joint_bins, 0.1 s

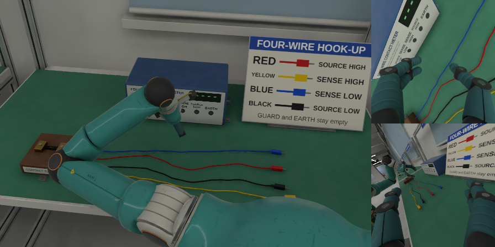R joints 29 57 32 122 122 -61 73, 457 -238 179, 41 91 -9, 84 -41 -37, 126, tips 0 -75 146, 12 74 147, -12 74 147. L joints 50 79 18 135 -106 103 -94, 478 331 134, 61 -1 -79, -64 -59 -49, 56, tips 0 43 146, 12 -31 147, -12 -31 147. Torso joints 332. Base. Camera -344 114 768, 78 18 -60, 24 -97 2

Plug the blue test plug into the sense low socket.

128 128 128 128 128 128 128 255 128 128 128 128 128 128 128 128 128 157 126 97 122 129 133 131 73 128 125 128 128 130 128 128 130 128 128 128 128 128
